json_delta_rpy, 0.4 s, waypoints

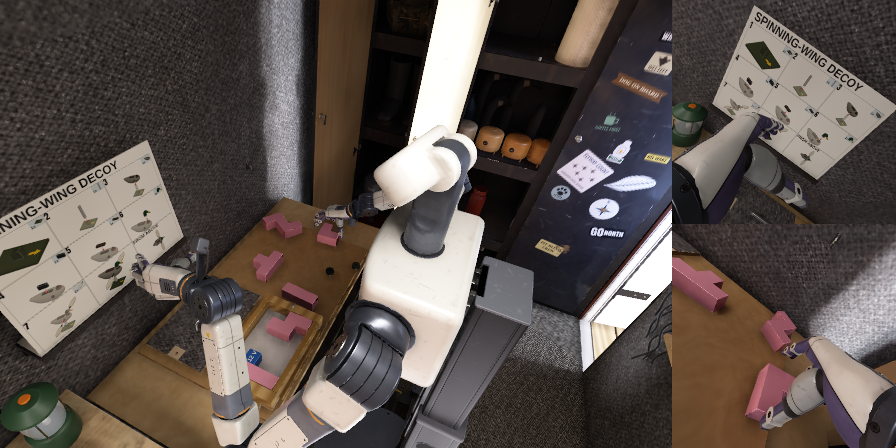R 454 -523 839, 22 1 -98, 98 1 22, 96, tips 15 -10 124, 24 101 126, 6 105 126, -9 40 62, -22 40 56. L 560 135 1221, 60 -72 -36, -77 -63 -3, 96, tips 15 12 123, 21 -106 124, 4 -106 125, -13 -107 122, -28 -104 102. Base. Camera 16 535 1841, 27 -71 -65, -91 -41 7

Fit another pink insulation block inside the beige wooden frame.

{"right": {"position": {"x": 15.4, "y": 0.1, "z": 14.1}, "rotation": {"roll": 0.4, "pitch": -1.3, "yaw": -17.2}, "grip": 0.99, "thumb": {"thumb_x": 0.1, "thumb_y": 0.1, "thumb_z": 0.0}, "index": {"index_x": 0.2, "index_y": 2.6, "index_z": -0.9}, "middle": {"middle_x": -0.1, "middle_y": 0.2, "middle_z": 0.0}, "ring": {"ring_x": 0.0, "ring_y": 0.0, "ring_z": 3.2}, "little": {"little_x": 1.0, "little_y": 0.0, "little_z": 2.0}}, "left": {"position": {"x": 0.2, "y": -0.5, "z": 0.0}}, "base": {"forward": 0.0, "left": -0.8, "turn_left": 0.0}}
